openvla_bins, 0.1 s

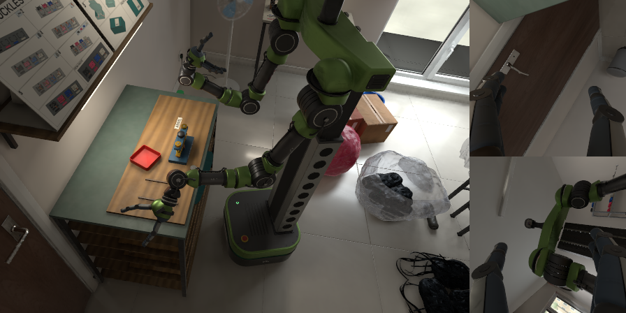R -76 -418 1232, 76 9 -65, 30 84 46, 126, tips 0 -75 146, 12 74 147, -12 74 147. L -375 264 1144, -85 52 -6, 53 85 -4, 126, tips 0 75 145, 12 -74 147, -12 -74 147. Base. Camera 2082, 11 -64 -76

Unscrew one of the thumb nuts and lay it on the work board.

121 134 131 127 152 124 255 128 128 128 128 128 128 128 128 128 127 120 128 116 130 138 255 128 128 128 128 128 128 128 128 128 128 128 128
